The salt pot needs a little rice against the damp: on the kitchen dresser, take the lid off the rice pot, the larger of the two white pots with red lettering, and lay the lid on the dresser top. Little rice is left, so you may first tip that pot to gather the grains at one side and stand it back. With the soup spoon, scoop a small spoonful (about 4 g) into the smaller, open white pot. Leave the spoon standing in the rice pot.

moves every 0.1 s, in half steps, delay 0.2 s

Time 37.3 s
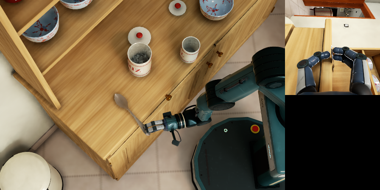C571 R505881348404496473506400493005t500488608i510507609m490507610e567826364

Rt500503497i500496497m500496498
Rt500508493i500491494m500491495
Rt500512489i500486491m500487492
Rt500513489
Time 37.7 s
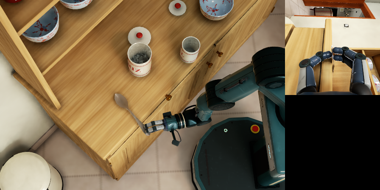C571 R504881348404497473505400493001t500492608i510507609m490507609e567826364

Rt500514490i500486491m500487492
R500488502
R500468500
R500440500496508501500
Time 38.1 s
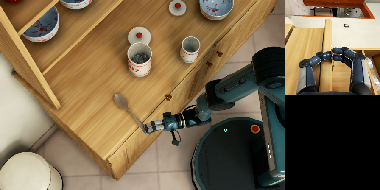C571 R504881348404497473505400493000t500492608i510506609m490506609e567826364

R502416498490518500500e444420448
R501400496486526500500
R504392497484530500500
R496390503484532500500
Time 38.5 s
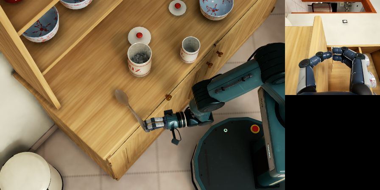C571 R504867348402497481503400498000t500492608i510506609m490506609e555814359

R490392512482534501500
R482402527480540501500
R474418540476548500500
R466432554472552500500
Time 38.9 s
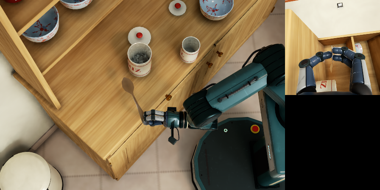C571 R503844350400498504502400510000t500492608i510506609m490505609e547792342

R459442565469554499500e537414533
R455448574469556499500e544422550
R455446578469554499500
R451452576471554496500
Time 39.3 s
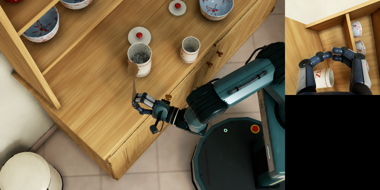C571 R494830362409504541508404528000t500492608i510506609m490505609e548773340

R451452574471554496500
R468458568466542501500
R493468558457522513500
R512474551453508521500
